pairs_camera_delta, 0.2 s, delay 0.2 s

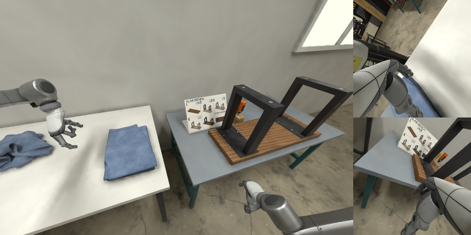R 344 404 603, 2 79 62, 13 -61 78, 66, tips 9 -5 134, 16 107 136, 7 47 80, -11 44 71. L -496 89 580, 24 53 82, -20 -80 57, 97, tips 10 5 134, 26 -106 136, 6 -110 136, -11 -44 71. Base. Head -2 37. Camera 1423, 0 -79 -61

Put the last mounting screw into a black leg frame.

R: position x=+19 y=-59 z=+35 rotation rx=+0.8 ry=+12.2 rz=+8.5 grip=-23 thumb thumb_x=+3 thumb_y=+16 thumb_z=-4 index index_x=+0 index_y=-17 index_z=-4 middle middle_x=+0 middle_y=+0 middle_z=+0 ring ring_x=+0 ring_y=+0 ring_z=+0 | L: position x=+67 y=-16 z=+15 rotation rx=+3.8 ry=+0.9 rz=+2.0 grip=-32 thumb thumb_x=+3 thumb_y=-17 thumb_z=+0 index index_x=+0 index_y=+17 index_z=+0 middle middle_x=+0 middle_y=+18 middle_z=+0 ring ring_x=+0 ring_y=+0 ring_z=+0
